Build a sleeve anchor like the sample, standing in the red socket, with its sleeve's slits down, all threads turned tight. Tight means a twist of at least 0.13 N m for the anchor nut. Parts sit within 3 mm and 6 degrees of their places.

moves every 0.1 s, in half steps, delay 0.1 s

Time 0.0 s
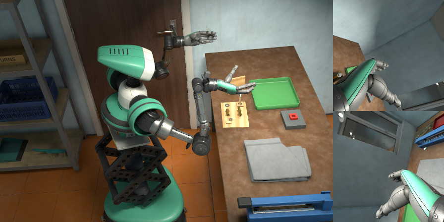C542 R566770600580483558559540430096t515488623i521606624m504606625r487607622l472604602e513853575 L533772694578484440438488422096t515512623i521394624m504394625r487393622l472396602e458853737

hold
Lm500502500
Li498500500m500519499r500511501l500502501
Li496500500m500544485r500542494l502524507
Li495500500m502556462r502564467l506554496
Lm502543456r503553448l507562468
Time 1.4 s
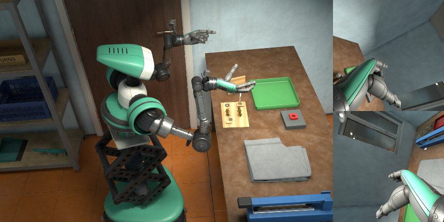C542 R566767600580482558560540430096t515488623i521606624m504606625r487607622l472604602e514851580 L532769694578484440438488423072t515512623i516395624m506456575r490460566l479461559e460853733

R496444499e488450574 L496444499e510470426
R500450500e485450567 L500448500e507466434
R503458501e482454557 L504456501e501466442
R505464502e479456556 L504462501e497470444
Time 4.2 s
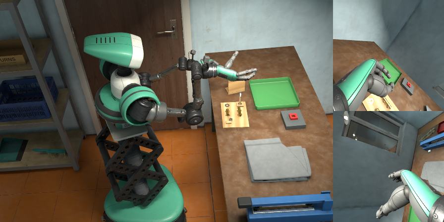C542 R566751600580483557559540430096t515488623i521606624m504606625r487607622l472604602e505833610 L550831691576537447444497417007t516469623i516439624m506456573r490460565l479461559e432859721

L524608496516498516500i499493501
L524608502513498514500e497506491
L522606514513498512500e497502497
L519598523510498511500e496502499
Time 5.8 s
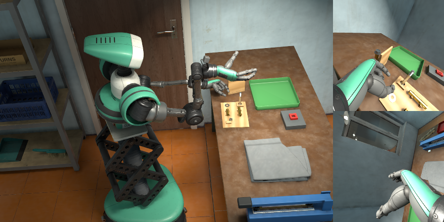C542 R566751600580483557559540430096t515488623i521606624m504606625r487607622l472604602e505833610 L558873697569557456446500416016t515475624i515432625m506456575r490460566l478461559e430862718

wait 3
L509502495
L521504488
L541508479e539486484
L554512473e554476490
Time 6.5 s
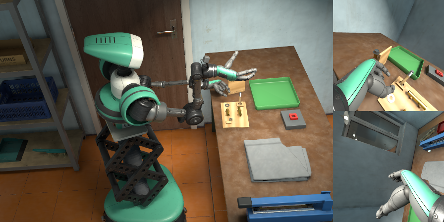C542 R566751600580482557559540430096t515488623i521606624m504606625r487607622l472604602e505833610 L560873696569557456446500416016t515475624i515432625m506456575r490460566l478461559e432862717

L556512472e555474483
L551512476e548480473
L541506477500498500500e539484472
L531504481
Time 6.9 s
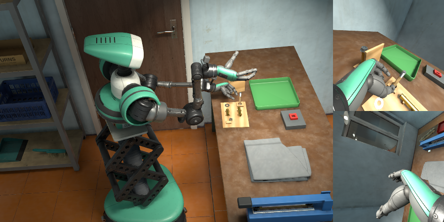C542 R567751600580483557559540430096t515488623i521606624m504606625r487607622l472604602e505833610 L571876690569557456446500416016t515475624i515432625m506456575r490460566l478461559e442857713

L523500486
L516500490
L507500495502500499500
hold
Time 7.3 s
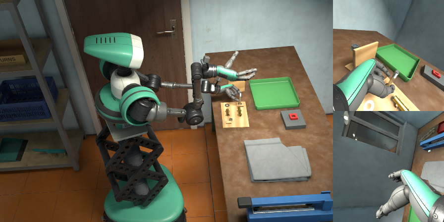C542 R566751600580483557559540430096t515488623i521606624m504606625r487607622l472604602e505833610 L576876687569557456447500415016t515475624i515432625m506456575r490460566l478461559e447855709

hold
hold
Lt501494500i500503500
hold
Lt500494500
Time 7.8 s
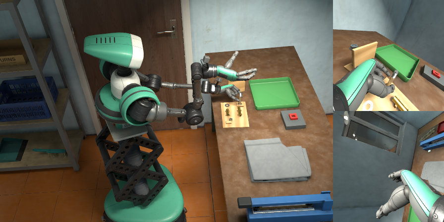C542 R566751600580483557559540430096t515488623i521606624m504606625r487607622l472604602e505833610 L576876687569558457447500415013t515472624i515433625m506456575r490460566l478461559e447855709

Lt500495500i500503500
Lt500496500i500503500
Lt500496500i500503500
Lt500496500i500504500
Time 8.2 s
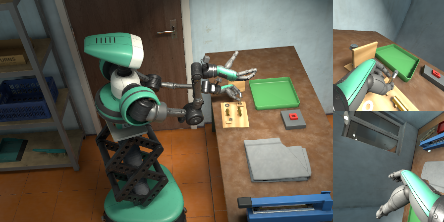C542 R566751600580483557559540430096t515488623i521606624m504606625r487607622l472604602e505833610 L576876687569558457447500415005t515466624i516436625m506456575r490460566l478461559e447855709

Lt500495500
Lt500495500i500504500
Lt500499500i500504500
Lt500497499i500502499
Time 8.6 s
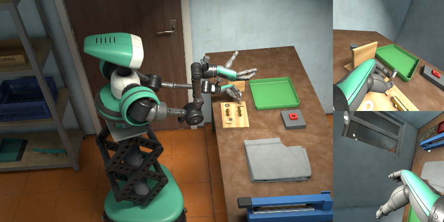C542 R566751600580483557559540430096t515488623i521606624m504606625r487607622l472604602e505833610 L576876687569558457447500415000t515463625i516439626m506456575r490460566l478461559e447855709

Lt500493497i501506498m500500498r500499498l501500499
Lt501488495i502509496m500500497r500500497l501500497
Li502510497
Lm500500497r500500497
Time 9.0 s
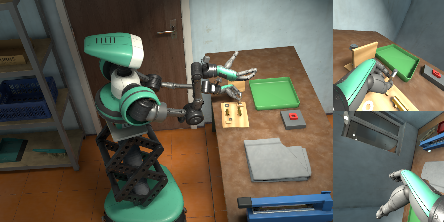C542 R566751600580483557559540430096t515488623i521606624m504606625r487607622l472604602e505833610 L576877687569558457447500415000t515461624i516440625m506456572r490460564l479461558e447855709

Lt501490497i501510497m500500497r500500497l501500498
Lm500500497l501499498
Lm500500497r500500497l500499498
Lm500500497l500500498
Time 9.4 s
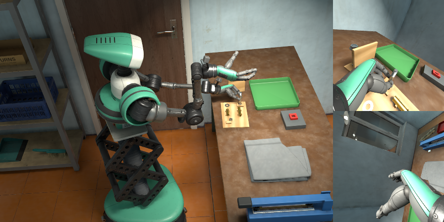C542 R566751600580483557559540430096t515488623i521606624m504606625r487607622l472604602e505833610 L576876687569558457447500415000t515461624i516440625m506456569r490460561l479460555e447855709

L500496500
L500492500t502490497m500500497r500499497l500499498
L500486500
L498478501
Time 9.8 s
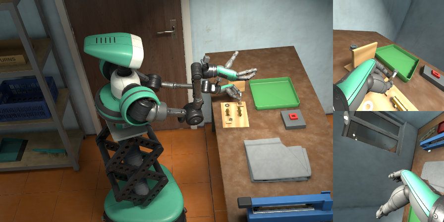C542 R567751600580483557559540430096t515488623i521606624m504606625r487607622l472604602e505833610 L576876687569558457447500415000t515461624i516440625m506456566r490460558l479460553e448854709

L498466501m500499497r500499499l500499499
L500454500
L500448500
L500446500r499499499l500500499
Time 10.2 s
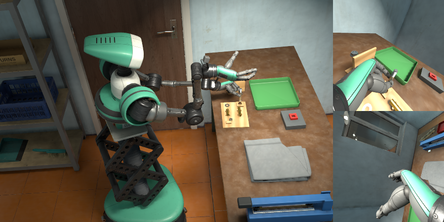C542 R566751600580483557559540430096t515488623i521606624m504606625r487607622l472604602e505833610 L576868687569558457447500415000t515461624i516440625m506455563r490458557l478458551e448854710

L500452500e510486511
L500462500
L498478501
hold
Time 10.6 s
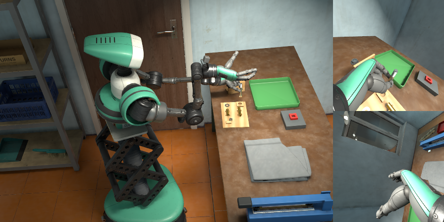C542 R566751600580483557559540430096t515488623i521606624m504606625r487607622l472604602e505833610 L576860687569558457447500415000t515461624i516440625m506455563r490458556l478458551e450851712

hold
hold
hold
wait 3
B501498496
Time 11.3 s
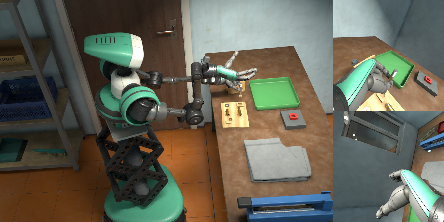C542 R566751600580483557559540430096t515488623i521606624m504606625r487607622l472604602e505833610 L576859687569558457447500415000t515461624i516440625m506455563r490458556l478458551e450851712

B505490483
B510480466
B514470449
B516463438
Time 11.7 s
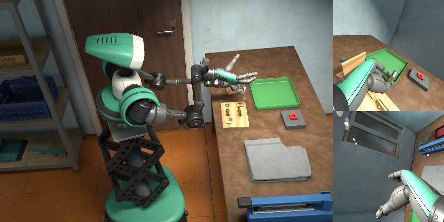C542 R567750588583482552555539426096t515488623i521606624m504606625r487607622l472604602e507833603 L583859674567557452441500419000t515461624i516440625m506455563r490458556l478458551e457851707

B517460433
B517461434
B515466441
L496496506 B512474454
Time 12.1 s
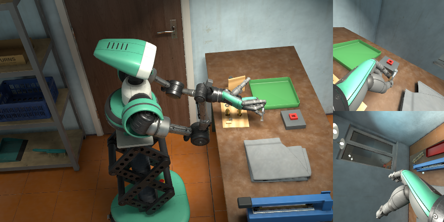C542 R569751545592483536540540417096t515488623i521606624m504606625r487607622l472604602e511833574 L600859627556558441427500432000t515461624i516440625m506455563r490458556l478458551e481851686

B508484471
B504493486
B506494486
B513488472
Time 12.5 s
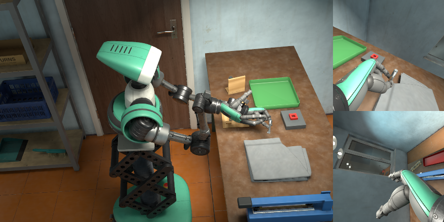C542 R566751529594483529533540415096t515488623i521606624m504606625r487607622l472604602e511833559 L603859608551558437422500437000t515461624i516440625m506455563r490458556l478458551e492851673

B521478453
B527471440
B530467433
B530468433
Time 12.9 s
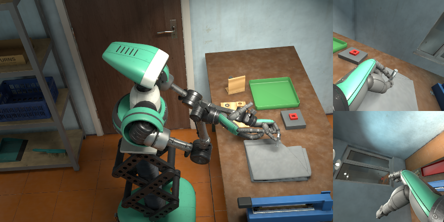C542 R562751503597483515521540411096t515488623i521606624m504606625r487607622l472604602e512833543 L610859576542557430414500449000t515461624i516440625m506455563r490458556l478458551e506851659

B526471439
B521477451
B514485466
hold
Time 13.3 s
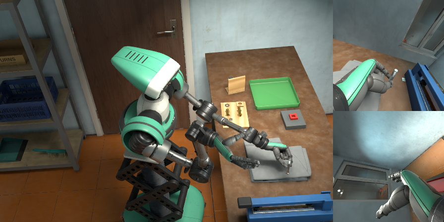C542 R553751472598483499506540408096t515488623i521606624m504606625r487607622l472604602e509833518 L612859536530558424407500463000t515461624i516440625m506455563r490458556l478458551e524851633

hold
hold
hold
hold
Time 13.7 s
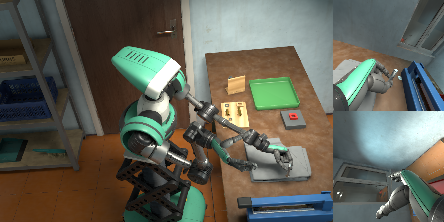C542 R551750471598482498505539408096t515488623i521606624m504606625r487607622l472604602e508833515 L612859535529557423407500464000t515461624i516440625m506455563r490458556l478458551e526851630

hold
hold
hold
hold
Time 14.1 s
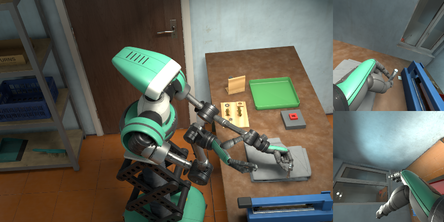C542 R552751470598483498505540408096t515488623i521606624m504606625r487607622l472604602e508833515 L612859534529558424406500465000t515461624i516440625m506455563r490458556l478458551e526851630

hold
hold
L500500513500498500500
L503500533500494500500t503491497r500499500e504502530
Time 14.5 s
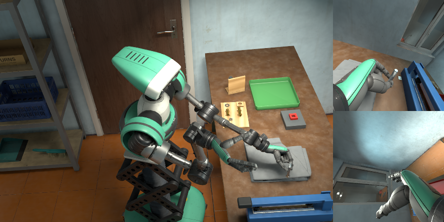C542 R552751470598483498505540408096t515488623i521606624m504606625r487607622l472604602e508833515 L612859534529558424407500465000t515461624i516440625m506455563r490458556l478458551e526851630

L505502562500490500500e508502554
L506500585500486500500
L508504603500484500500
L509504611498482501500
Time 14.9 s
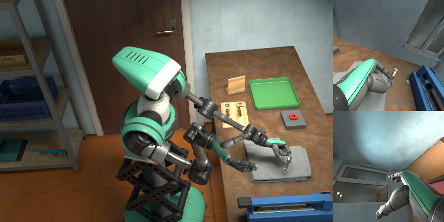C542 R552751470598483498505540408096t515488623i521606624m504606625r487607622l472604602e509833515 L613859548535558426410500457000t516461624i516440625m506455563r490457556l478458551e526852639

L510504615500482500500
L510502615500480500500
L510504615500480500500
L510504615500480500500
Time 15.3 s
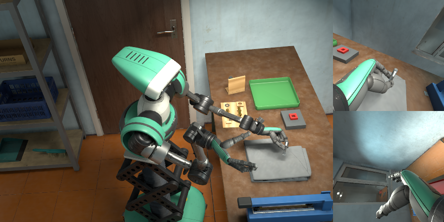C542 R552751470598482498505540408096t515488623i521606624m504606625r487607622l472604602e509833515 L616860572545557432416500445000t516461624i516440625m506455563r490457556l478458551e521856653

L510504615500482500500e476496565
L510504615500482500500e478492565
L512504614500480500500e477490561
L510504613500480500500t500491497
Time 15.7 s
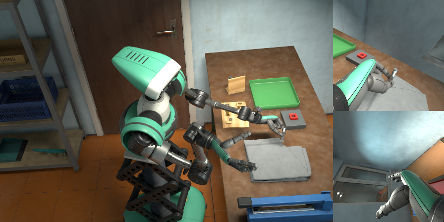C542 R552751470598483498505540408096t515488623i521606624m504606625r487607622l472604602e508833515 L618861596554557438424500435000t516461624i516440625m506455563r490457556l478458551e515856666

L510502613500480500500
L510504613500480500500
L512504614500480500500e475482551
L512504614500482500500e477478550
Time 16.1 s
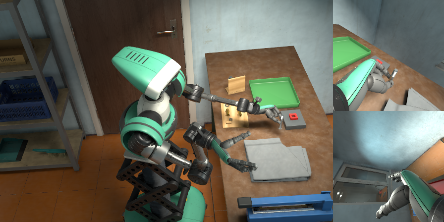C542 R552751470598482498505540408096t515488623i521606624m504606625r487607622l472604602e508833515 L621862620562557446434500424000t516461624i516440625m506455563r490457556l478458551e509854677

L512504614500480500500e478478546
L510504613501480502500
L510502607501482502500
L508502597500484500500
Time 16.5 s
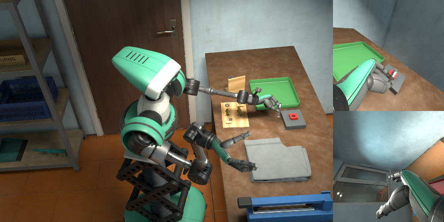C542 R552751470598483498505540408096t515488623i521606624m504606625r487607622l472604602e508833515 L623863644568557455445500416000t515461624i516440625m506455563r490457556l478458551e505850687

L506502572500488500500
L505502545500492500500e494490513
L503500520e500492506
L500498506502498499500e501498502
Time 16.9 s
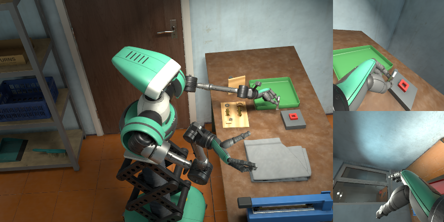C542 R552751470598483498505540408096t515488623i521606624m504606625r487607622l472604602e508833515 L625863658571557460451499413000t515461624i516440625m506455563r490457556l478458551e502847691

Le500502500
hold
hold
hold
hold
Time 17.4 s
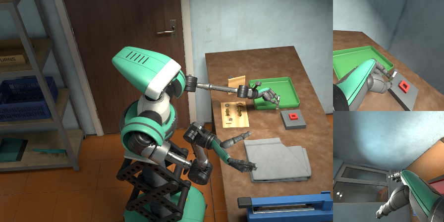C542 R552751470598483498505540408096t515488623i521606624m504606625r487607622l472604602e509833515 L625863658572557461452500412000t515461624i516440625m506455563r490457556l478458551e502847692

L511500494
L523500486
L540500475
L552502467500498500500
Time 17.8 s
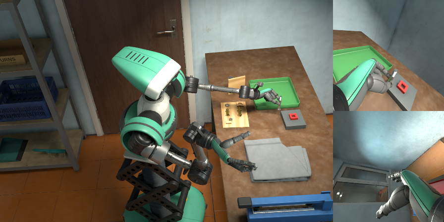C542 R551751470598482498505540408096t515488623i521606624m504606625r487607622l472604602e509833515 L628864656572558461452500412000t515461624i516440625m506455563r490457556l478458551e504848690

L559502462e556506449
L558500461e554500449
L554502466
L547506471i502511496
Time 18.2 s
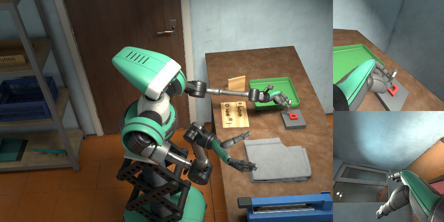C542 R552751470598483498505540408096t515488623i521606624m504606625r487607622l472604602e509833515 L640864648572558461452500412000t515461624i516440625m506455563r490457556l478458551e514849680

L529510481
L514508491
L503506497
hold
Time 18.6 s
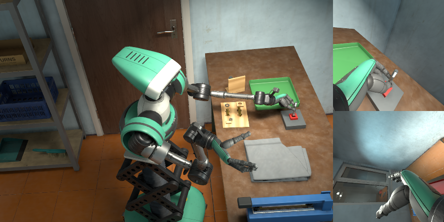C542 R552751470598483498505540408096t515488623i521606624m504606625r487607622l472604602e509833515 L646866645572558461452500412000t515462624i516441625m506455563r490457556l478458551e520849673

hold
hold
L498502501
L498504501
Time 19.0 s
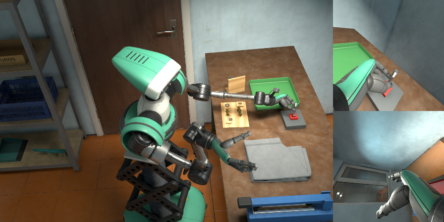C542 R552751470598483498505540408096t515488623i521606624m504606625r487607622l472604602e509833515 L646866645572558461453500412000t515462624i516441625m506455563r490457556l478458551e520850672

L498508501501500502500
L500508500
L500508500
L500508500
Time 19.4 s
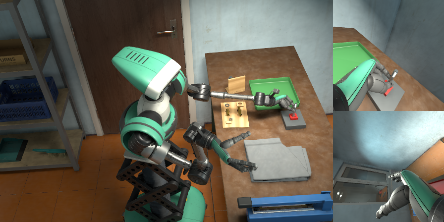C542 R552751470598483498505540408096t515488623i521606624m504606625r487607622l472604602e509833515 L646868645571558461453500412000t515462624i516441625m506455563r490457556l478458551e520850672

L498510501
L498508501502500499500
L500508500
L500508500
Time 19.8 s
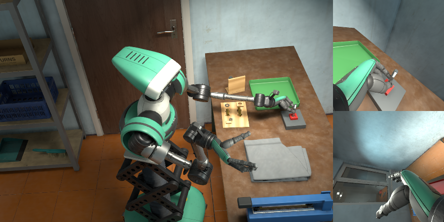C542 R552751470598483498505540408096t515488623i521606624m504606625r487607622l472604602e509833515 L646870645572558462453500412000t515462624i516441625m506455563r490457556l478458551e520850672

L500506500
hold
hold
hold
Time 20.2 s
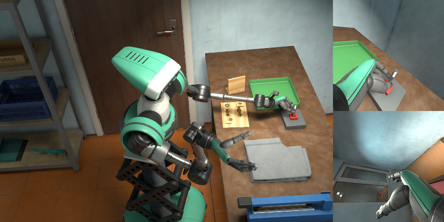C542 R551751470598482498505540408096t515488623i521606624m504606625r487607622l472604602e509833515 L645871645572558462453501412000t516462624i516441625m506455563r490457556l478458551e519851671

L500504500t501492498i501507498
Lt500497499i500502499
Lt500501500i500499500
Li500499500
Lt499502500i500498500
Lt500503500i500498500
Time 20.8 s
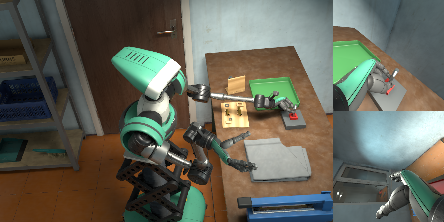C542 R551751470598483498505540408096t515488623i521606624m504606625r487607622l472604602e509833515 L645872645572559462453501412001t516463624i516439625m506455563r490457556l478458551e519851671

Lt500508500i500494500m500500502r500501501l500501501
Lt499508500i499494500r500501502
Li499496501m500501507r500502506l500501504
Li499500501m500500506r500501504l501501503
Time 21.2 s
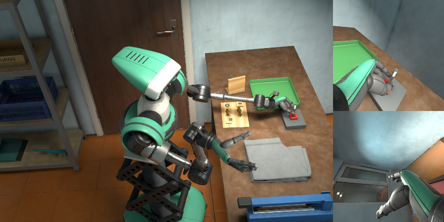C542 R551751470598482498505540408096t515488623i521606624m504606625r487607622l472604602e509833515 L645872645572559462453501412010t516469624i516434625m506455564r490458557l478459551e519851671

Ll501501506
Lm500501505r500502503
Lr500502504l501501504
Lm500501504l500500502
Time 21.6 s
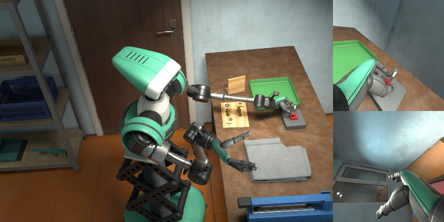C542 R552751470598483498505540408096t515488623i521606624m504606625r487607622l472604602e509833515 L646872645572559462453501412013t515472624i515434626m506456570r490459561l478461557e519851671

Lr500500502
L498498501t500502500i500498500r500499501l500500501
L495494504t500504500i500497500r500499501
L487488507r500499501
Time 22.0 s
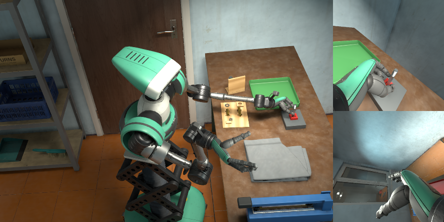C542 R552751470598483498505540408096t515488623i521606624m504606625r487607622l472604602e509833515 L645871645572558462453501412013t515473624i515433626m507457574r490460565l478461559e519851671

L477480512t500502500
L466474518500502500500e476492540
L456474526501506502500e469486555
L449480529502514506500e460478567
